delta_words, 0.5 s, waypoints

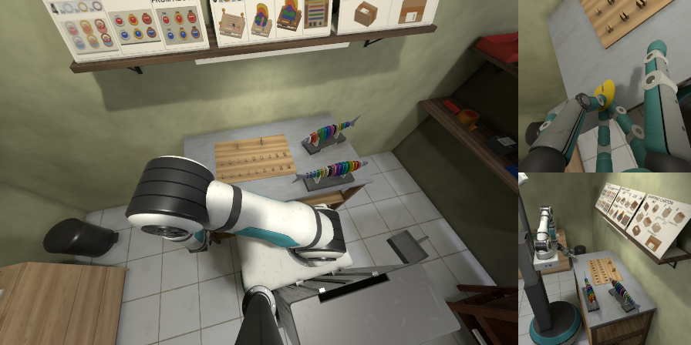R -247 814 276, -16 70 69, 16 71 -68, 1, tips 0 -9 147, 95 -31 143, 6 5 148, -6 7 147, -89 -29 145. Base. Head -14 59. Camera 896, 0 86 51, 100 0 0

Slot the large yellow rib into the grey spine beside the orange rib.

R right 58 up 52 away 142 tipnear 14 cw 23 tipleft 7 close 1t500507496i505498497m494493495r505496496l500500500 B500500500
